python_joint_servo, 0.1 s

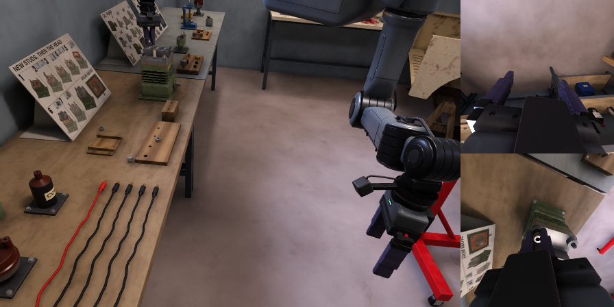R joints 104 117 -124 54 -69 7 139, 7 -812 218, 0 1 -100, -95 32 0, 16. L joints -3 -2 31 113 19 -105 69, 361 441 192, 13 -4 -99, 87 48 9, 94. Torso joints 628. Base. Camera 881 488 673, -63 -54 -57, -69 72 8
right.servo_j([1.819, 2.038, -2.167, 0.947, -1.209, 0.124, 2.427])
right.gripper.move(0.016)
left.servo_j([-0.048, -0.041, 0.536, 1.970, 0.337, -1.834, 1.208])
left.gripper.move(0.094)
torso.move(0.628)
base.move(0.000, 0.000, 0.000)

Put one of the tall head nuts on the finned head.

right.servo_j([1.823, 2.050, -2.157, 0.956, -1.207, 0.115, 2.456])
right.gripper.move(0.031)
